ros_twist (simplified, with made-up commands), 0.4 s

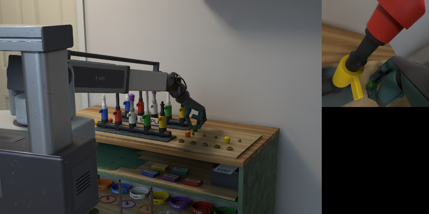R 824 -233 876, 0 0 -100, 50 -87 0, 16, tips 15 29 122, 24 60 122, 6 61 123, -8 29 71, -17 30 62. Base. Camera -927 -699 1384, 92 33 -23, 33 -94 -1

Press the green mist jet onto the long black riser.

twist: {linear: {x: -0.001, y: 0.001, z: 0.006}, angular: {x: 0.00, y: 0.00, z: 0.00}}
gripper: {position: 0.001}
thumb: {thumb_x: 0.000, thumb_y: 0.000, thumb_z: 0.000}
index: {index_x: 0.000, index_y: 0.000, index_z: 0.000}
middle: {middle_x: 0.000, middle_y: 0.000, middle_z: 0.000}
ring: {ring_x: 0.001, ring_y: -0.002, ring_z: -0.011}
little: {little_x: 0.000, little_y: 0.002, little_z: -0.005}
cmd_vel: {linear: {x: 0.000, y: 0.000}, angular: {z: 0.000}}
